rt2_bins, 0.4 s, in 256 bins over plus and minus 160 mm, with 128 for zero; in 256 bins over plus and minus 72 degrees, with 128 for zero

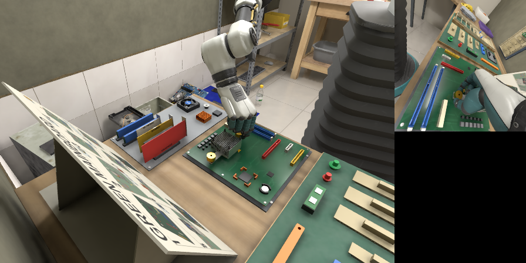R 324 -383 29, -1 -1 -100, 57 82 -1, 7, tips 14 32 124, 15 64 125, 6 44 70, -9 40 61, -21 39 56. Base. Camera 848 -298 441, -72 -29 -62, -38 92 1

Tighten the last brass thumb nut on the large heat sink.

0 128 128 128 129 128 74 255 128 128 128 128 128 128 128 128 125 128 128 126 128 129 126 128 128 128
